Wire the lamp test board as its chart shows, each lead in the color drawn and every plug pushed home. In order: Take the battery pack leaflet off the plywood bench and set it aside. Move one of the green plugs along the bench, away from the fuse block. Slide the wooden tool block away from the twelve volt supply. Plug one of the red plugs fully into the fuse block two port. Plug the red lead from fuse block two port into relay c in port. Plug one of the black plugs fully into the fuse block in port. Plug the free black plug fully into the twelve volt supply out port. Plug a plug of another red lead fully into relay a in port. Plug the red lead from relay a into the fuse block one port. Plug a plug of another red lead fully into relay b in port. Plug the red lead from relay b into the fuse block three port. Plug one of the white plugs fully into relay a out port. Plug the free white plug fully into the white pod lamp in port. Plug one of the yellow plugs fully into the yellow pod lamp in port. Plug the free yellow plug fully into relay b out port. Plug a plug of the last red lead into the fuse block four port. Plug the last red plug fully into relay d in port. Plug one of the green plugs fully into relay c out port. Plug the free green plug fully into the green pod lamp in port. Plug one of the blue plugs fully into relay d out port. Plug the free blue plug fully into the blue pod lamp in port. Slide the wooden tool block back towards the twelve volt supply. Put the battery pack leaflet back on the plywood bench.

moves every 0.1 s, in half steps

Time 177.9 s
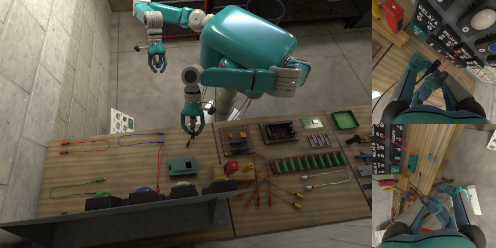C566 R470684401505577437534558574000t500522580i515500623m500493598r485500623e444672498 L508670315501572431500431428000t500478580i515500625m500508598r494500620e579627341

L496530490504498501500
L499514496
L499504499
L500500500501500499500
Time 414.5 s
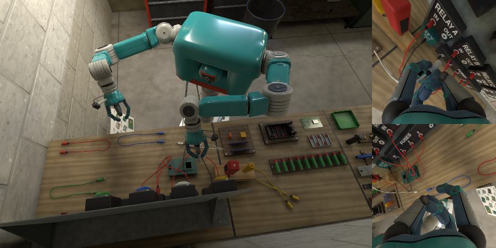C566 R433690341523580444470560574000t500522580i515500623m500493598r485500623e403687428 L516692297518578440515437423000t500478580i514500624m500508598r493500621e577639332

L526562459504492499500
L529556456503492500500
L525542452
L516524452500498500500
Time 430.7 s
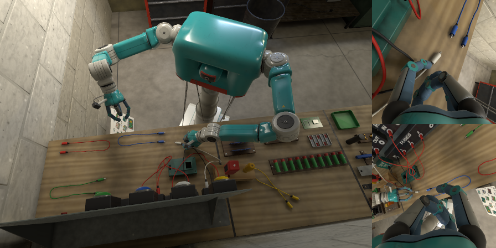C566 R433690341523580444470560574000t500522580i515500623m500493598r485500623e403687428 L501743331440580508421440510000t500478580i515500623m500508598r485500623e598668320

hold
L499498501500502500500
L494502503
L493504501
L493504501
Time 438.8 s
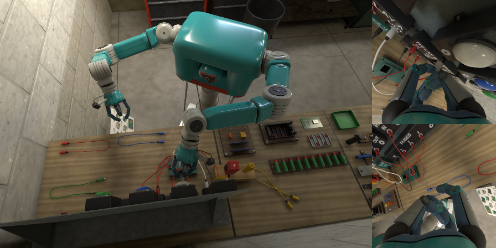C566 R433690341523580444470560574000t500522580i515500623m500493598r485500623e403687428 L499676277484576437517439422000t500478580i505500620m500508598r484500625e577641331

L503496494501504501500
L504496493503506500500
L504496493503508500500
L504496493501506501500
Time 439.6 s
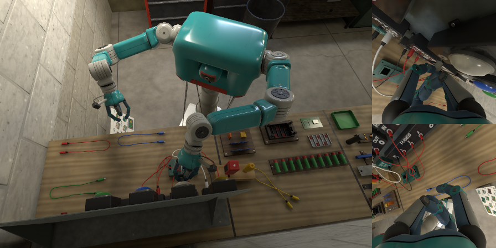C566 R433690341523580444470560574000t500522580i515500623m500493598r485500623e403687428 L500676274479577440512441420000t500478580i505500620m500508598r484500625e579642330

hold
hold
hold
L503496500
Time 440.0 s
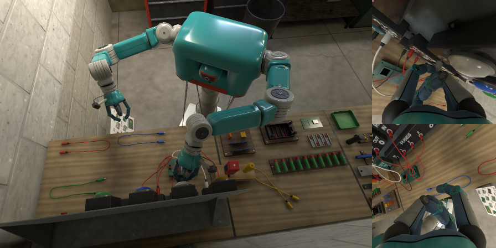C566 R433690341523580444470560574000t500522580i515500623m500493598r485500623e403687428 L500676273479577440512441420000t500478580i505500620m500508598r484500625e579642330

L501496499
L501496499
hold
hold
hold
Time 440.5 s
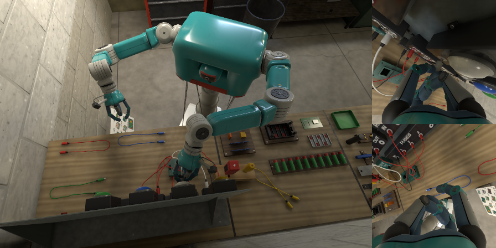C566 R433690341523580444470560574000t500522580i515500623m500493598r485500623e403687428 L500676273479577440512441420000t500478580i505500620m500508598r484500625e579643330

hold
L501496499500500503500
L503498497499500507500
L504500496499500516500
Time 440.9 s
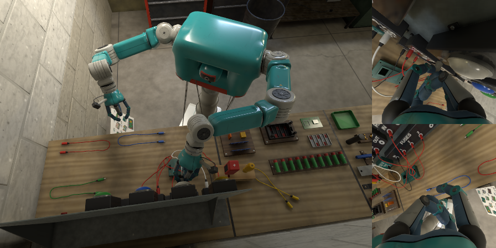C566 R433690341523580444470560574000t500522580i515500623m500493598r485500623e403687428 L500676273476576440514441420000t500478580i505500619m500508598r484500625e580643329

L504500496496500524500
L507500496495500531500
L506502497495500534500
L504500496499500513500
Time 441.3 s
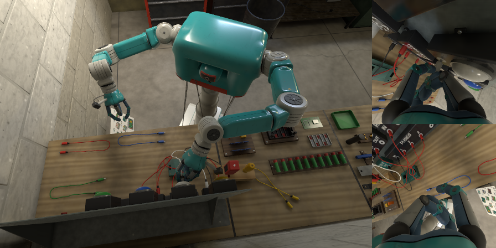C566 R433690341523580444470560574000t500522580i515500623m500492598r485500623e403687428 L501676272461568438526443422000t500478580i504500619m500508598r484500625e590645326

L500496494503500483500
L497494494505498466500
L497494494505498463500
L501496496503500475500
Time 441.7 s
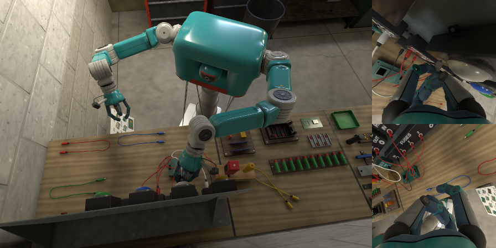C566 R433690341523580444470560574000t500522580i515500623m500493598r485500623e403687428 L500676272477577440514442420000t500478580i504500619m500508598r484500625e581643329

hold
hold
Li497500499m500507499r509500495
Li509500500m500509489r496500498
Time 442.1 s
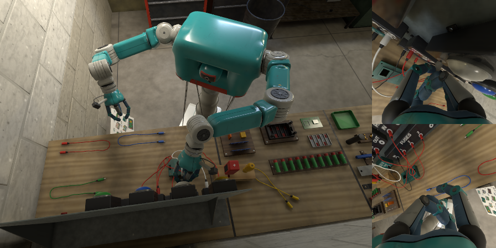C566 R433690341523580444470560574000t500522580i515500623m500493598r485500623e403687428 L501676272478577440512442420000t500478580i504500619m500508599r484500625e579643330

Lr492500499
Li509500500r492500499
Lt500498505i512500502r499500499
Li506500503r504500499
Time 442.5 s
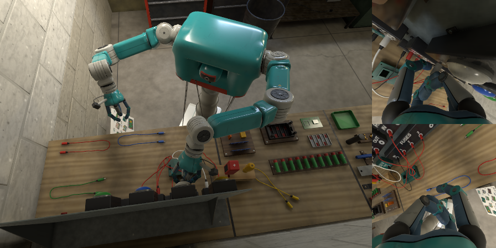C566 R433690341523580444470560574000t500522580i515500623m500493598r485500623e403687428 L501676271479577440512441420000t500478580i514500620m500507599r477500623e579643329

Li503500503r506500500
Li499500502
hold
hold
Lr502500500
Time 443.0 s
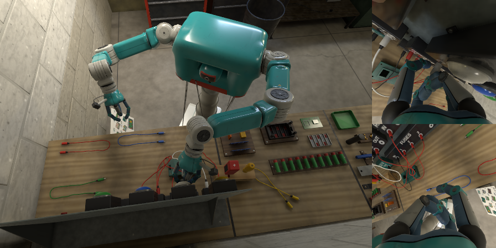C566 R433690341523580444470560574000t500522580i515500623m500493598r485500623e403687428 L501676271479577440512441420000t500478580i517500623m500507598r482500623e579643330

Lt500499505r503500499
Lr504500499
L499496504500496500500
L496496507500490500500
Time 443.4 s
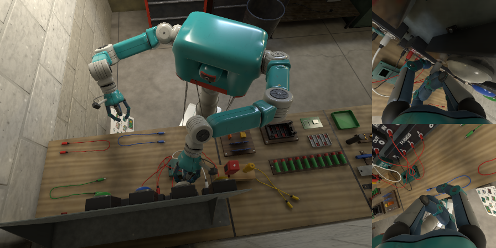C566 R433690341523580444470560574000t500522580i515500623m500492598r485500623e403687428 L501676272479577440513442420000t500478580i517500623m500507598r484500623e579643330

L496498510500488500500r503500499
L494498511500488500500r501500499
L496496510500488500500r499500500
L496496510500488500500
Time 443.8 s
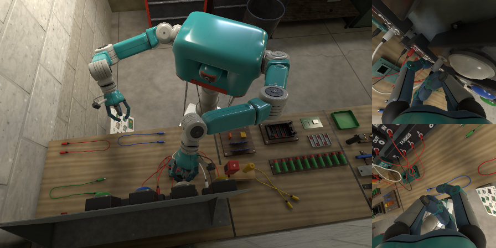C566 R433690341523580444470560574000t500522580i515500623m500493598r485500623e403687428 L499676273485578439521442422000t500478580i517500623m500507598r485500623e575643331

L494498509500490500500r498500501
L496498507499492499500
hold
hold
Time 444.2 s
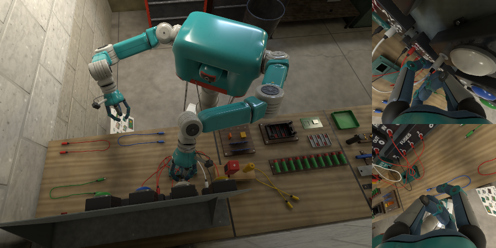C566 R433690341523580444470560574000t500522580i515500623m500493598r485500623e403687428 L499676274489577438524441423000t500478580i517500623m500508598r484500623e572642333

hold
hold
Li491500500r508500500
Li482500490r519500490
Li482500490
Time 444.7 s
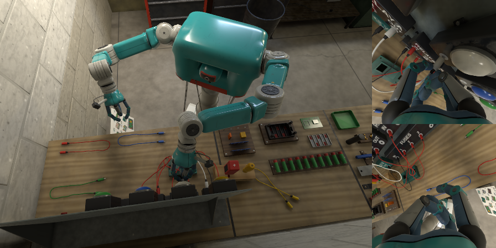C566 R433690341523580444470560574000t500522580i515500623m500493598r485500623e403687428 L499676274489577438524441423000t500478580i511500622m500507598r489500623e572642333

Li492500499r518500489
Li483500488r518500488
Lr517500488
Lr517500487
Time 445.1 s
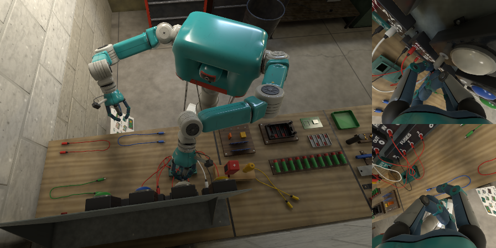C566 R433690341523580444470560574000t500522580i515500623m500493598r485500623e403687428 L498676275489577438524441423000t500478580i510500621m500508598r493500621e572642333

Li482500487
L503496500
Li482500488
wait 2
L501496496501498501500
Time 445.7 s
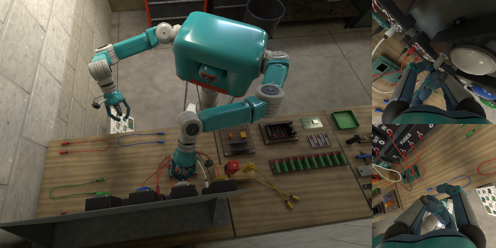C566 R433690341523580444470560574000t500522580i515500623m500493598r485500623e403687428 L498676275489577438524441423000t500478580i510500621m500507598r493500620e572642333

L501496493
L503496489499500507500
L505498486497500517500
L508498486496500524500
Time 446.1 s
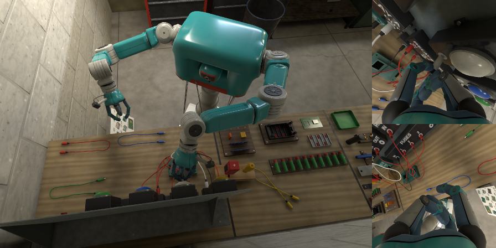C566 R433690341523580444470560574000t500522580i515500623m500493598r485500623e403687428 L498676274482576438529444423000t500478580i510500621m500508598r493500620e574643332

L510498487495498528500
L510500487495498528500e551498482
L508500489497500525500
L506500491499500516500
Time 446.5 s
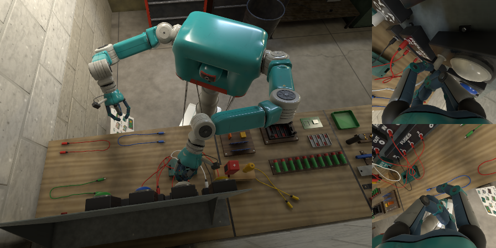C566 R433690341523580444470560574000t500522580i515500623m500493598r485500623e403687428 L499676273469570436539448424000t500478580i510500621m500507598r492500620e584642328

hold
hold
hold
L504498490500500494500
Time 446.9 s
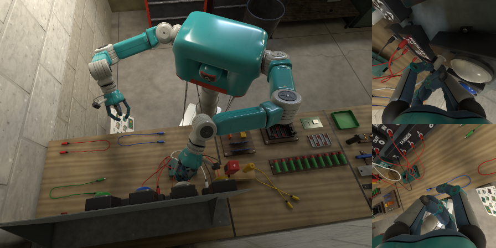C566 R433690341523580444470560574000t500522580i515500623m500493598r485500623e403687428 L499676273468570436540449424000t500478580i510500621m500508598r492500620e585643328

L504498487501500487500
L504498484501498482500
L504498484501498479500
L505498483501498476500
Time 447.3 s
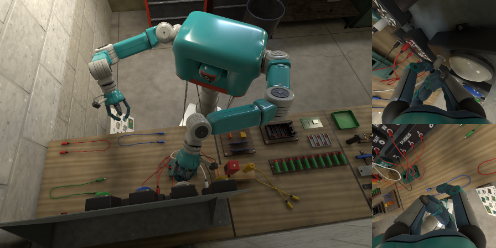C566 R433690341523580444470560574000t500522580i515500623m500492598r485500623e403687428 L499676273478575437533445423000t500478580i510500621m500508598r493500620e580642330

L507500482501498476500
L505500480500498480500
L508500480500498486500
hold
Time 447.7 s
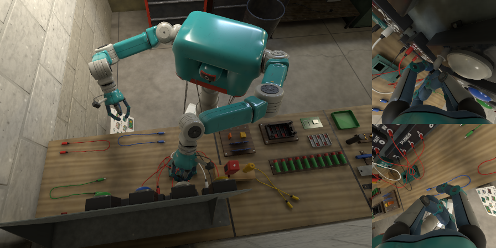C566 R433690341523580444470560574000t500522580i515500623m500493598r485500623e403687428 L498675273487578439526443422000t500478580i511500621m500507598r493500620e572643333

L508500483497498503500
L507500490497498506500
L504500496
L503500497
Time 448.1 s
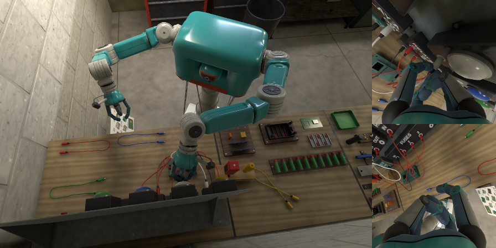C566 R433690341523580444470560574000t500522580i515500623m500493598r485500623e403687428 L498675273485577438528443423000t500478580i510500621m500508598r493500620e573642332

hold
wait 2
Li497500496m500508494r502500497
Li509500499m500509488r491500499
Lm500510488
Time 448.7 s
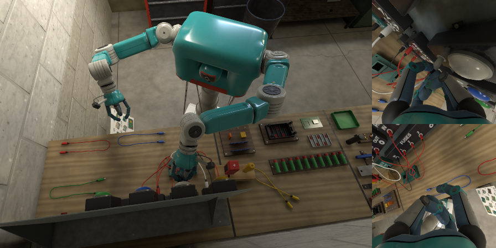C566 R433690341523580444470560574000t500522580i515500623m500493598r485500623e403687428 L499676273486577438528443423000t500478580i511500619m500507599r491500619e573642332

L501498499i509500499r491500499
Li506500501r490500502
Li500500502r497500503
Li496500503r502500503
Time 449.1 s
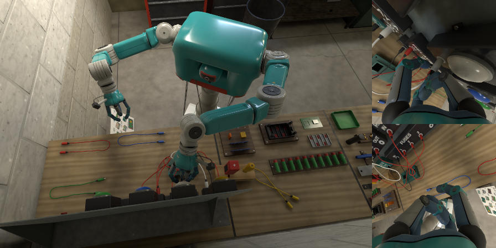C566 R433690341523580444470560574000t500522580i515500623m500493598r485500623e403687428 L499676272486577437528443423000t500478580i520500619m500508598r481500619e573642332

Lm500509489r505500502
Li496500502r504500502
Li498500501
hold
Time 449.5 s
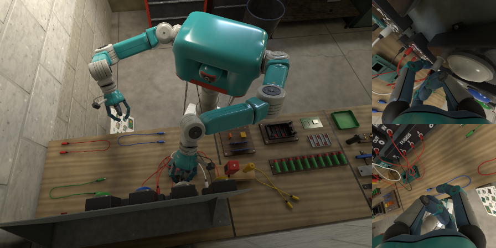C566 R433690341523580444470560574000t500522580i515500623m500493598r485500623e403687428 L499676272486577438528443423000t500478580i515500623m500507598r485500623e573642332

hold
L503482520
L506466540
L521454559500498500500
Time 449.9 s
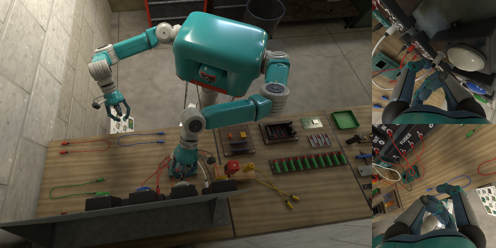C566 R433690341523580444470560574000t500522580i515500623m500493598r485500623e403687428 L500672278486577437528442423000t500478580i515500623m500508598r485500623e575640333

L536452572500496497500
L552454579500494494500
L563460578501492493500
L577472570504490493500
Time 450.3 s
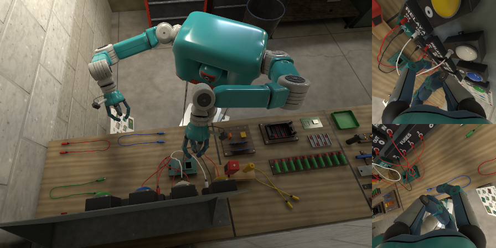C566 R433690341523580444470560574000t500522580i515500623m500492598r485500623e403687428 L511663294492577437529441424000t500478580i515500623m500508598r485500623e586630334

L588482556504490493500
L599496538501492493500
L605506524501492493500
L606514514504492493500e588494502
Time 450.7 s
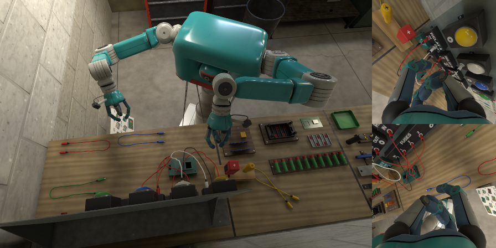C566 R433690341523580444470560574000t500522580i515500623m500493598r485500623e403687428 L533664301499578438531441426000t500478580i515500623m500507598r485500623e603626333

L606516511504492493500
L608514510501492493500
L606516509501492493500
L606518506503492494500
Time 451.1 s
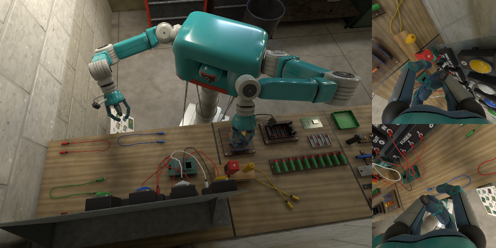C566 R433690341523580444470560574000t500522580i515500623m500493598r485500623e403687428 L553667302506579439532440426000t500478580i515500623m500508598r485500623e622627335

L605524502503492494500
L600532495503492494500
L596540485501492493500e574526522
L590550473501492493500e564530520
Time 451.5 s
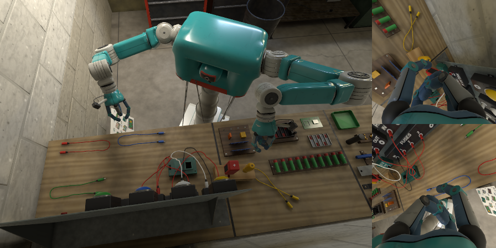C566 R433690341523580444470560574000t500522580i515500623m500493598r485500623e403687428 L577676300513579441534440428000t500478580i515500623m500507598r485500623e640632339

L582556465503492494500e555532518
L576562459503492494500
L573564457503492494500
L572564455503494494500
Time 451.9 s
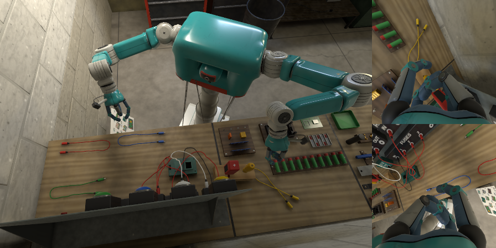C566 R433690341523580444470560574000t500522580i515500623m500493598r485500623e403687428 L592688292519580443536440428000t500478580i515500623m500508598r485500623e651639342

L570564457503494494500
L570564457501492493500
L570566454500492494500
L566568453501494496500
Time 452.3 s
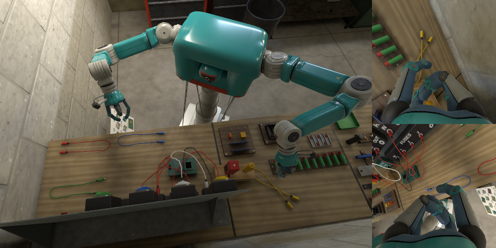C566 R433690341523580444470560574000t500522580i515500623m500492598r485500623e403687428 L609705281526580446537440429000t500478580i515500623m500508598r485500623e656646344

L559572451e504520496
L547576449500498497500
L539580446
L535584447
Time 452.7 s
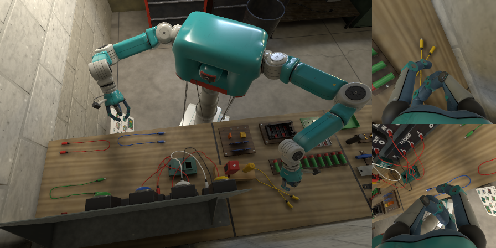C566 R433690341523580444470560574000t500522580i515500623m500493598r485500623e403687428 L619722269529580447537440429000t500478580i515500623m500507598r485500623e656651341

L530584449
L522578460
L518572470
L511550483e483520483
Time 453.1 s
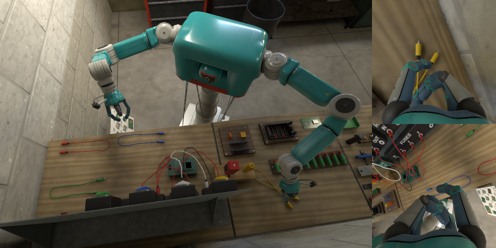C566 R433690341523580444470560574000t500522580i515500623m500493598r485500623e403687428 L623737261529580447537440429000t500478580i515500623m500508598r485500623e652660336

L507530490
L503514494
L501506499
hold
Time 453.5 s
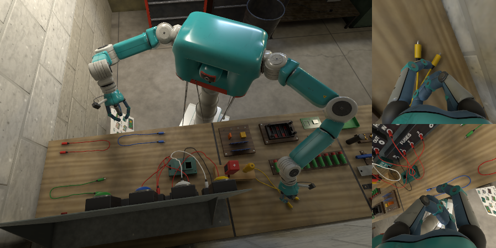C566 R433690341523580444470560574000t500522580i515500623m500493598r485500623e403688428 L624742259529580447537440430000t500478580i515500623m500507598r485500623e650661334

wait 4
L501498501
L503500497500498500500
L503504494500496500500
L501504496501496501500
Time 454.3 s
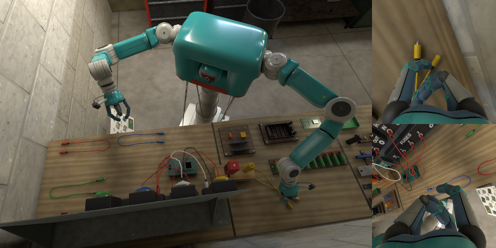C566 R433690341523580444470560574000t500522580i515500623m500492598r485500623e403687428 L624743259529580447538440430000t500478580i515500623m500508598r485500623e649662333

L503502497500496500500
L503502497500496500500
L503504494500496500500
L503504494500496500500
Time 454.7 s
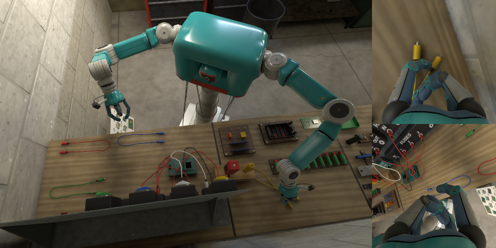C566 R433690341523580444470560574000t500522580i515500623m500493598r485500623e403688428 L625744258531580448540440431000t500478580i515500623m500507598r485500623e648663332

L501504496
L503502497500496500500
L504502496
L503504494500496500500
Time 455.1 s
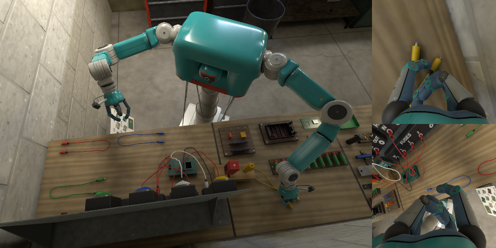C566 R433690341523580444470560574000t500522580i515500623m500493598r485500623e403688428 L625745256532580449542440432000t500478580i515500623m500508598r485500623e647664331

L501506496
L500504497499498501500
L501506499499498501500
L503506500500498500500
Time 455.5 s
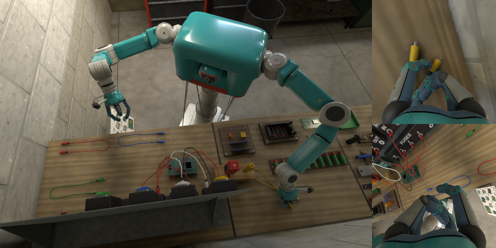C566 R433690341523580444470560574000t500522580i515500623m500493598r485500623e403688428 L625747255532580449544440433000t500478580i515500623m500507598r485500623e646666331

L501508501
L501508501
L501496501
Li500500501r499500501
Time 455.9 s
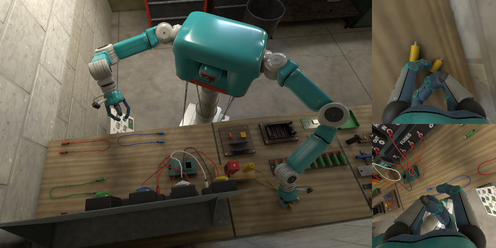C566 R433690341523580444470560574000t500522580i515500623m500493598r485500623e403688428 L626748255533580450544440433000t500478580i515500623m500507598r485500623e645666330

hold
L500498503
hold
Li500500499
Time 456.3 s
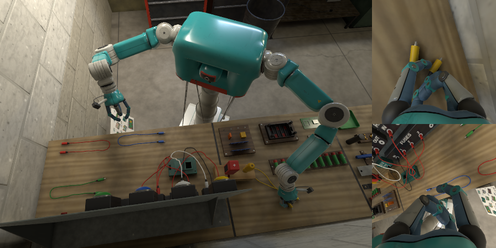C566 R433690341523580444470560574000t500522580i515500623m500492598r485500623e403688428 L626748255533580450544440433000t500478580i515500624m500508598r485500624e645666330

Li498500499r502500499
Li484500493r516500493
Li485500494r516500493
Li485500493
